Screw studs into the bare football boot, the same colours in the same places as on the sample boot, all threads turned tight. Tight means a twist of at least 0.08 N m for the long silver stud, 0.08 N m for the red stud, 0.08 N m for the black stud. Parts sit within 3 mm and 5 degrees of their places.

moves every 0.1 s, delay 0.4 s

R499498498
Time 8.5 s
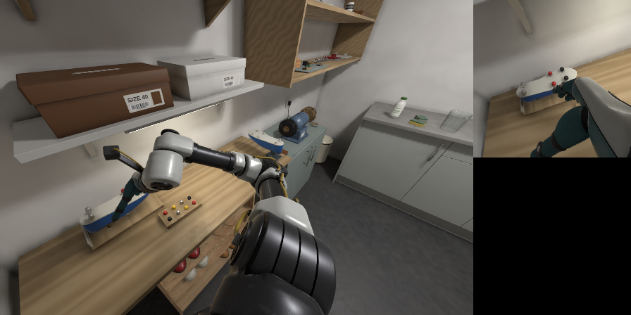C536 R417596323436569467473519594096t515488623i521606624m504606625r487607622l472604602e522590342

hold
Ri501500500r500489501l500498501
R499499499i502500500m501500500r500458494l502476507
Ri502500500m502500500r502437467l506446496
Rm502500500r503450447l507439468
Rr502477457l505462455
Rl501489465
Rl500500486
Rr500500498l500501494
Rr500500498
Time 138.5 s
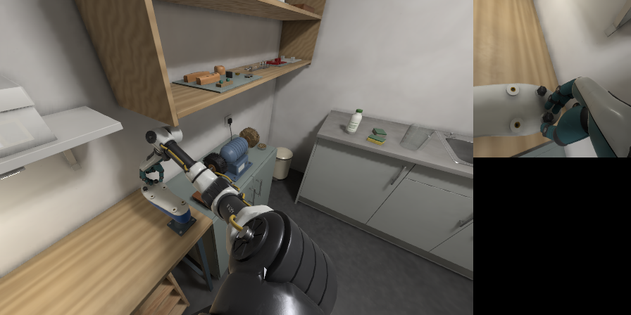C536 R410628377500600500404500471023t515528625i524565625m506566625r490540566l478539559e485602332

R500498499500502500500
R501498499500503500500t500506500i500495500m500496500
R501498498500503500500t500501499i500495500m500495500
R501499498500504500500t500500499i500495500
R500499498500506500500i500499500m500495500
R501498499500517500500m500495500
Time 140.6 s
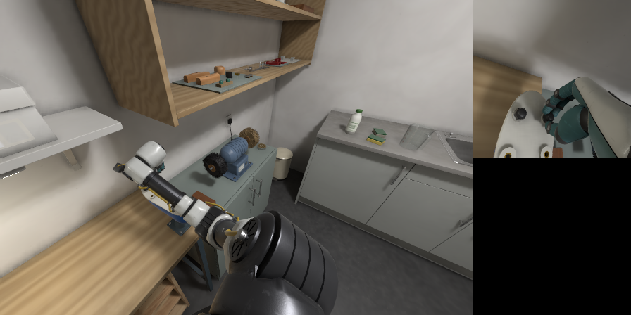C536 R410629378499600500454500589007t509535623i525555624m506560625r490541558l479541553e478618313

hold
Rt517519493i497493497m500486493
hold
Rt509510498i498496499m500493497
Rt499500500i500499500m499500500
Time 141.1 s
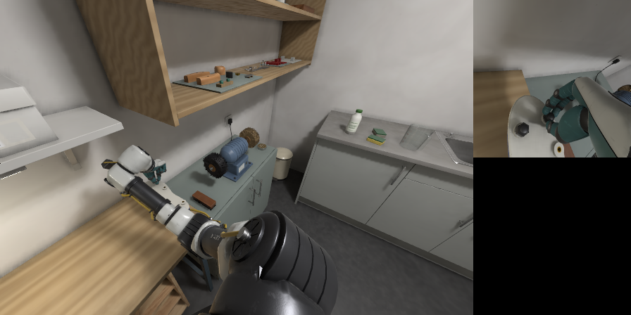C536 R410629378499600501486499599006t508536623i525554624m506559625r490542556l478542551e471617309

Rt500498500i500502500m499502500
R502498500t500496500i500504500m499504500
Rt503494500i501510500m500506499r500499502l500499501
Rt505494500i501511500r501497503l501497503
Rt505497501i499508500m501502500r500498506l500499504
Rt504499501i498502501r500499504l500499503
R499492498l500500502
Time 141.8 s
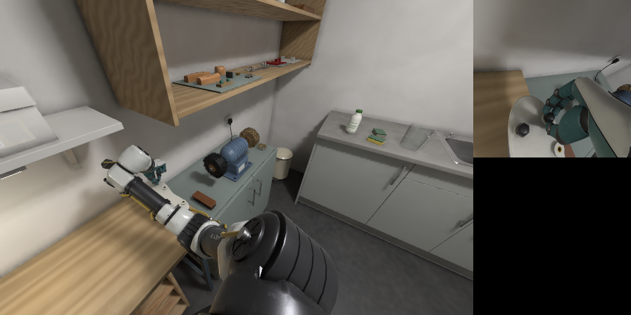C536 R410628378499600501487499599015t509531623i525559625m505564625r490543556l478541551e471617310

R500480498500500500500m500499500r500500502l500500503
R500477498500488500500r500500502
R501485499500466500500r500500502l501500503
R500494497503460502500t501500500r500500502
R498494492509472507500r500500502
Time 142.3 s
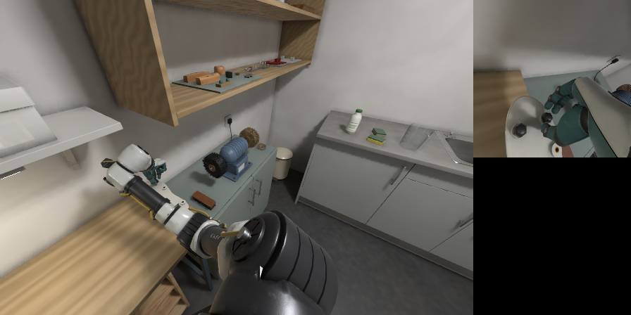C536 R410625378499600501486499599023t514528624i524565626m506566625r490540562l478539556e470616310

R494493486513487511500r500500502l500500501
R492492484514493513500
R492492484514494513500
R493493485514494513500
R492494485514494513500
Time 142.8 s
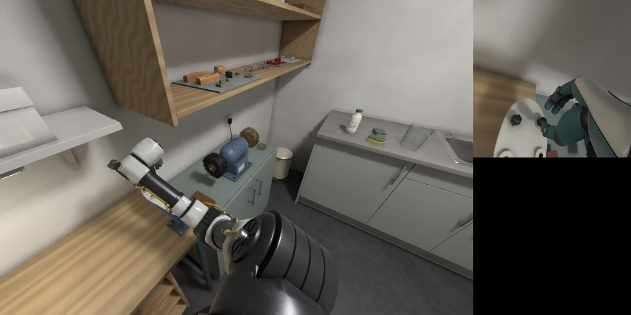C537 R408621376491599510445487582022t515528624i524565626m506565625r490540565l479539559e482620313

R490495483513493512500
R485495479512490510500
R479495473511487507500
R474498467509484504500
R470501463507482500500
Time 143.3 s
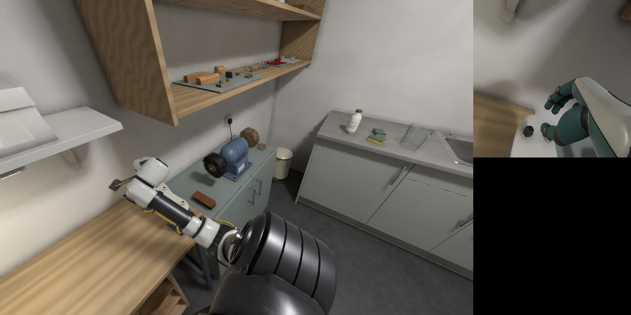C536 R403618369467589531443455569022t515528624i524565626m506565625r490540566l478539560e491629305

R468506462505481498500
R467510462505481497500
R475510470504485497500
R487505484502492499500
hold
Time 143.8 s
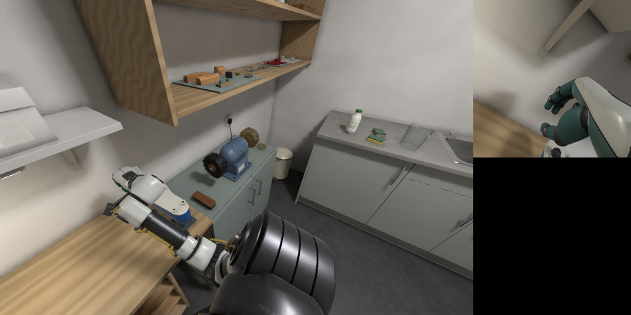C536 R389618354454583533429444543022t515528624i524565626m506565625r490540566l478539560e486633292

hold
hold
B500500501
B498502508
B494505521
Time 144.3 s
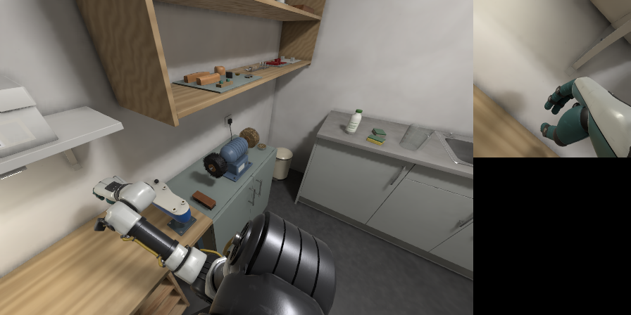C536 R382621346452582529423444531022t515528624i524565626m506565625r490540566l478539560e483633288

R501498497 B488508537
B484511550
B481513562
B478515570
B477515573
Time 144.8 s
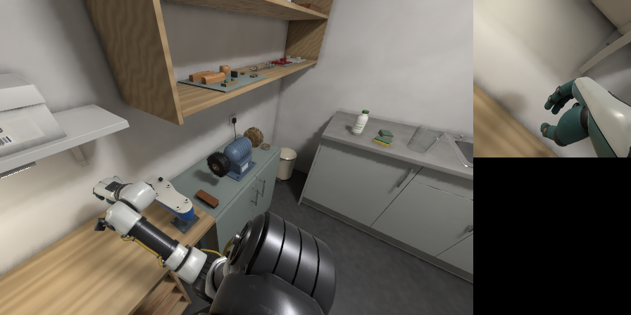C537 R382621345452583529423444531022t515528624i524565626m506565625r490540566l478539560e483633286

B477515574
B478515571
B480514564
B484511554
B488508541
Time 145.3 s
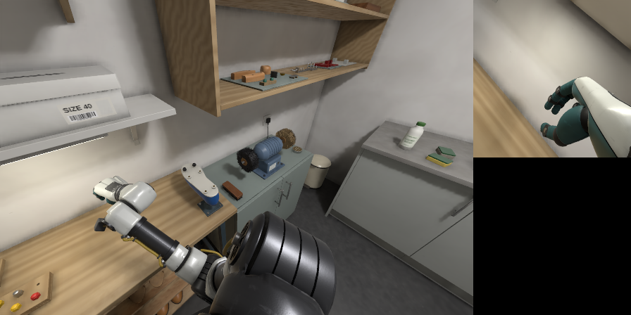C536 R382621346452583529423444531022t515528624i524565626m506565625r490540566l478539560e483633288

B492506526
B497503511
hold
hold
hold
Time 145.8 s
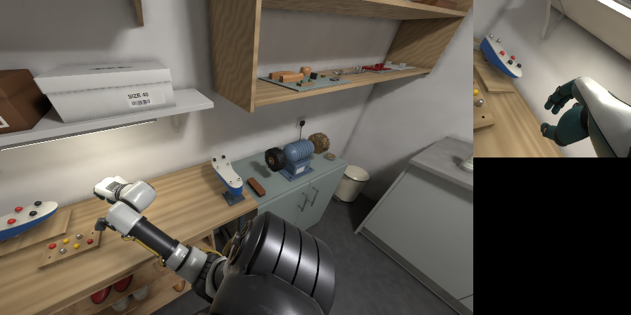C536 R382621347452582529423444531022t515528624i524565626m506565625r490540566l478539560e483633288

hold
hold
R492507492497500494500
R484518487493500489500
R478523484491500486500
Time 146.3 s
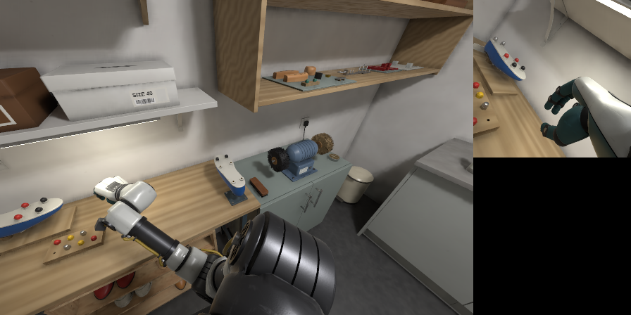C536 R382621346452583529423444531022t515528624i524565626m506565625r490540566l478539560e483633287

R479524485492500486500
R479523485492500486500
R480523485492500486500
R479522484491500485500
R479523484491500485500
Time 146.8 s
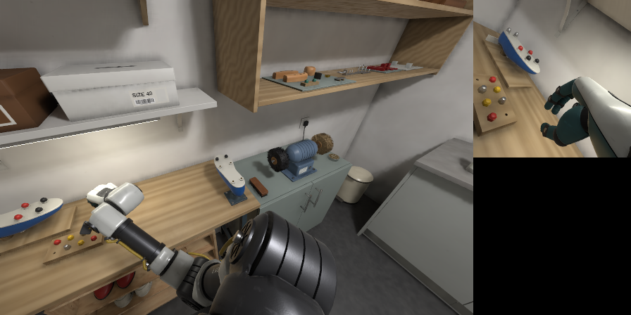C536 R375630341467592519415462536022t515528624i524565626m506565625r490540566l478539560e472629283

R479523485492500486500
R481522486492500487500
R488512490495500492500
R496503495
hold
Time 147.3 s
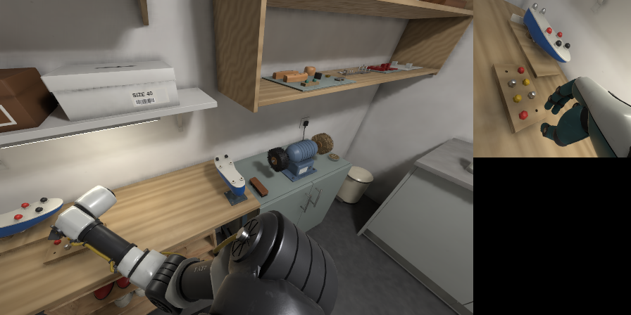C536 R365644333492600504409491540022t515528624i524565626m506565625r490540566l478539560e457619282

hold
hold
R499505497500501500500
R498510495
R499513494
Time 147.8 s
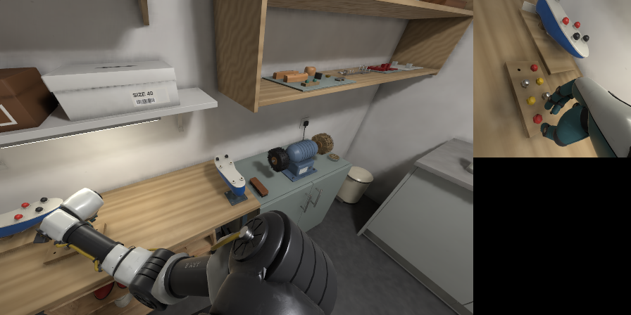C536 R362647330499600500408499540022t515528624i524565626m506565625r490540566l478539560e453615283

R500512496
R501512498
R501510499
R501506499
hold
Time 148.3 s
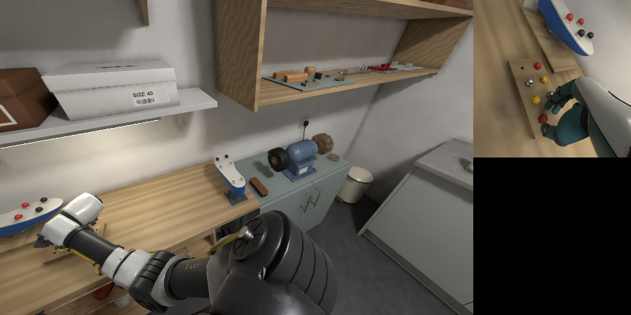C536 R362653329499600499409500541022t515528624i524565626m506565625r490540566l478539560e453616282

hold
Rt500505500i500494500m500495500
hold
Rt500506500i500493500m500495500
Rt500506500i500493500m500495500
Rt500506500i500498500m500499500
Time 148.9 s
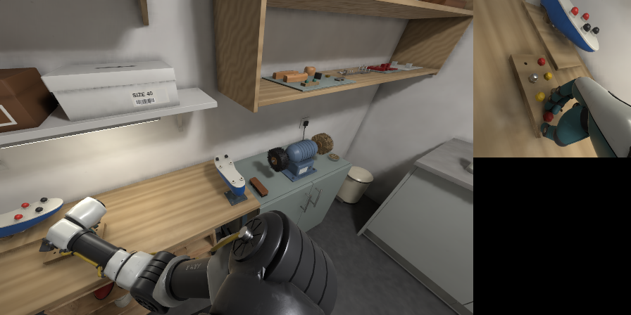C536 R362656329499600499409499541022t515528624i524565626m506565625r490540566l478539560e453616282

Rt500505498i499497498m500498499
Rt501509497i499495498m500497498r500500498l501500498
Rt501512495i498493497m500494497r500500497
R501498499l501500497
R501496499t501512497i498492498r500500497
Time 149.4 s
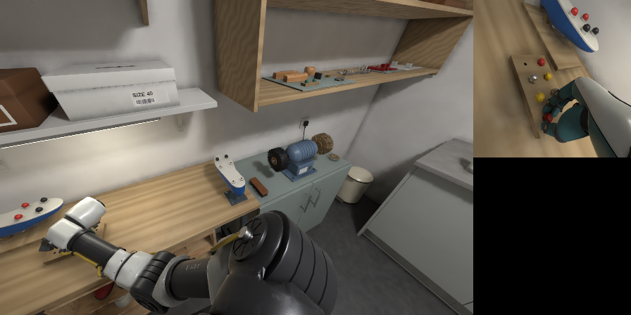C536 R362655329499600499409499541013t515532626i524559627m506560626r490540566l478539560e453616282

R501493499i499492498r500500497l501500498
R500490499l500500498
R501482499r500500497l500500498
R502470499
R504459503501497500500r500501497l500501498
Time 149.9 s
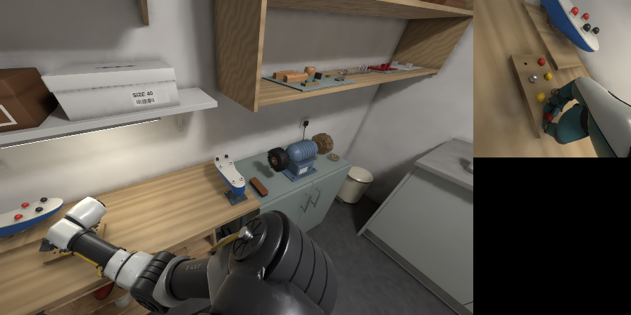C536 R362655329499600499409500541011t515533624i524558626m507559625r490540562l479539556e454616282

R509454508500493500500
R515453515500490500500
R519452518500488500500t502512496r500501499l500501498
R523457521500485499500
R526464524500483499500
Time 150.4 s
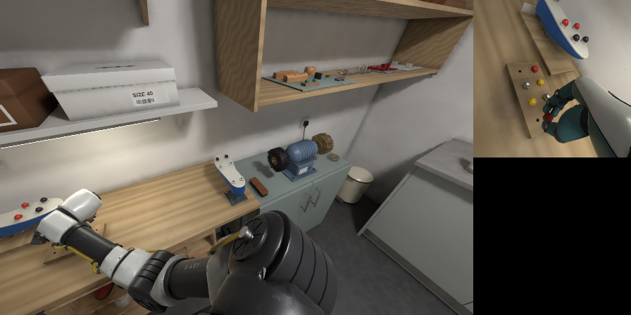C536 R363642330499600500408499538010t515533625i524558626m507559625r490540558l479540553e452614284

R528476526500481500500r499501499
R528487527499481500500
R522495521499485500500
R511498510499492500500
hold
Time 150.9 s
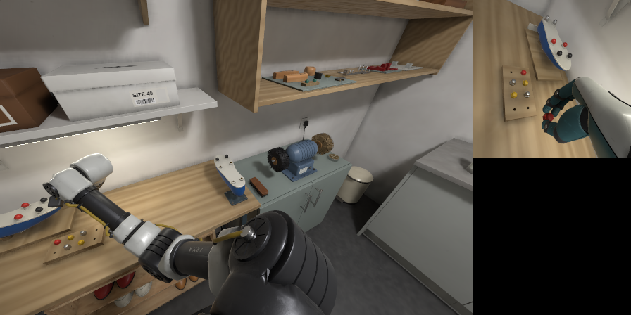C536 R374622341499600500401499515010t515534624i524558626m507559625r490542557l478541551e456611301

R500498498
hold
hold
B501499493
B501497482
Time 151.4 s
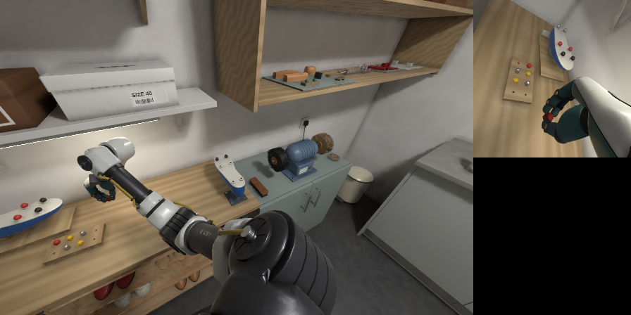C536 R380621348499600499400499497010t515534624i524558626m507559625r490542556l478541551e461609309

B502494468
B503492455
B504490443
B504488435
B505486428
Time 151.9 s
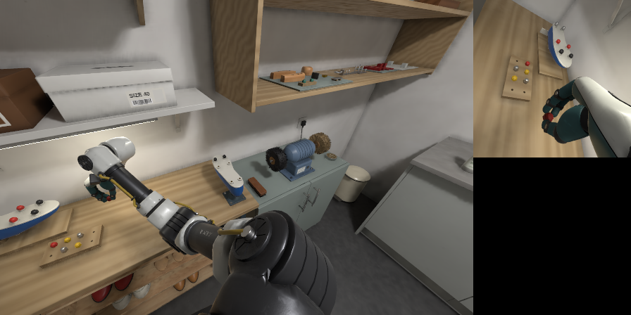C536 R381621348499600499400499497010t515534624i524558626m507559625r490542556l478541551e463609310

B505486424
B505486421
B504486423
B504487426
B504488432
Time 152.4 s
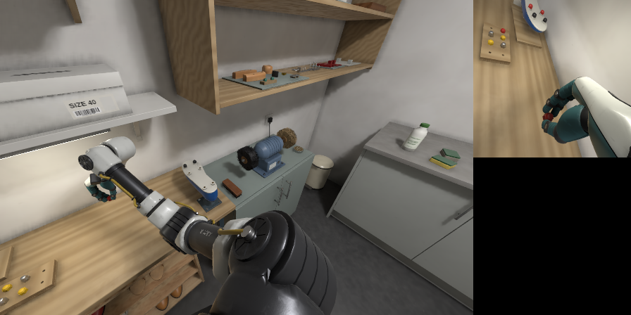C536 R381621348499600499400499497010t515534624i524558626m507559625r490542556l478541551e464609311

B504489440
B504491450
B503493462
R500498498501500500500 B502496475
B500498489
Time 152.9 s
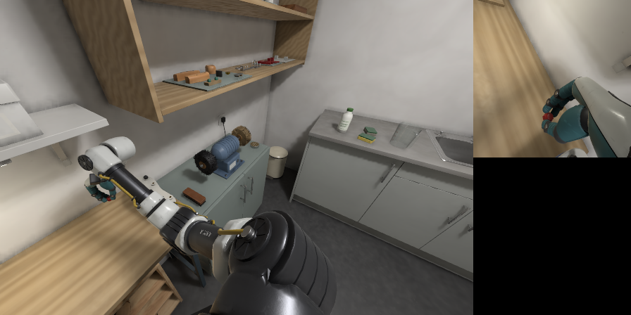C536 R381621348499600499400499497010t515534624i524558626m507559625r490542556l478541551e462609310

hold
Ri498492497r500501499
hold
hold
hold
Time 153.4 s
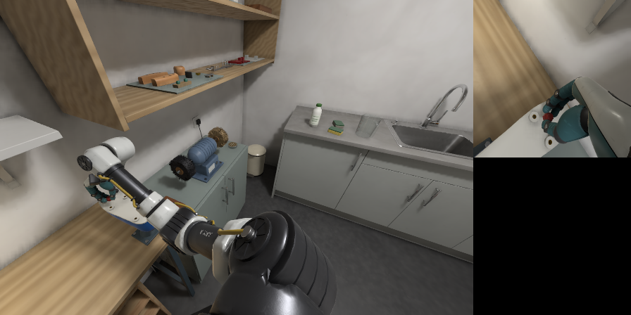C536 R381621348499600499400499497010t515534624i524558626m507559625r490542556l478541551e461609308

hold
hold
R501500496500493500500
R500503495500485500500t502514496i498491497m499494498
R500504495500481500500i498490496
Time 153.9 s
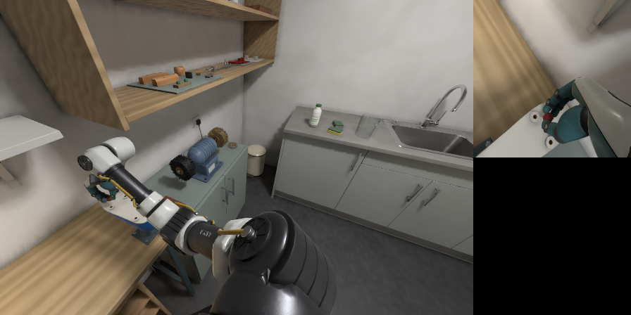C536 R381621348499600500400499497010t515533624i524557626m507559625r490543556l478541551e461609309

R500504495500481500500t502515495
R500504494500481500500m500493497
R500504494500481501500i498493498
R500505495500481500500t502513496
R501505496500483500500
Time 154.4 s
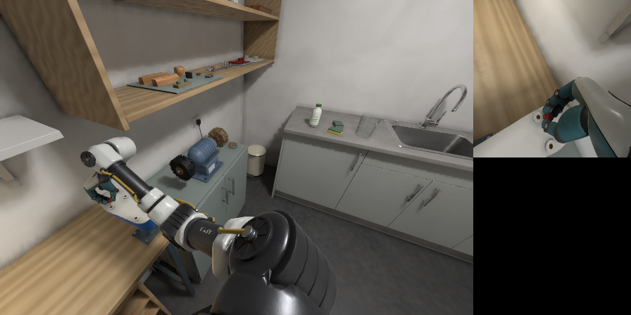C536 R381623347500600499403499474008t516535624i525555625m506559625r490543556l478541551e460607311

R501504497500488500500
R501503498500493500500
R501502499
R500502499500503500500
R500501499500520500500t500513496i497493497
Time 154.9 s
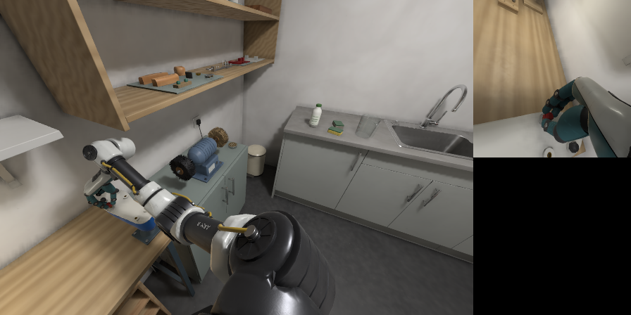C536 R380626345499600499415499447008t516535624i525556626m506559625r490543556l478541551e458602313

R500501498500539500500
R500500498500550500500
R500500499500552500500
R500500499501553500500
R501500499501552500500
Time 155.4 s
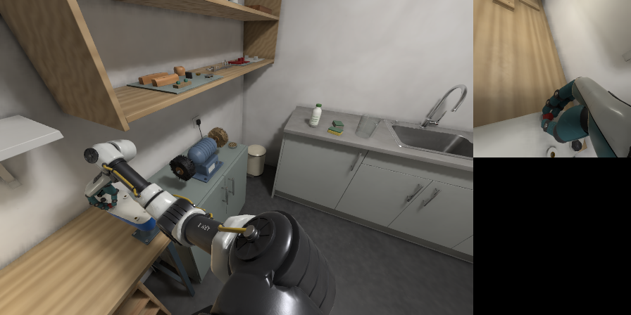C536 R380627345499600499405499468008t516534624i524556625m506559625r490543556l478541551e460608311

R501500499501552500500
R501500500500552499500
R501500500500553499500
R501500499501553499500
R502500499501553499500
